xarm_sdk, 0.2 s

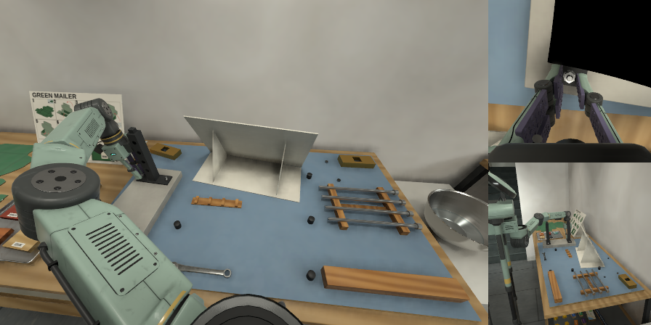R 731 418 68, -2 -18 -98, -100 -5 3, 17. Base. Camera 240 3 558, 75 3 -66, 3 -100 0
arm.set_servo_cartesian([730.8, 418.0, 68.3, 178.2, -10.2, -86.9])
arm.set_gripper_position(123)
base.move(0.0, 0.0, 0.0)

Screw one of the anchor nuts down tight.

arm.set_servo_cartesian([728.8, 418.0, 68.3, 173.5, -8.5, -60.6])
base.move(-0.1, 0.1, 0.0)
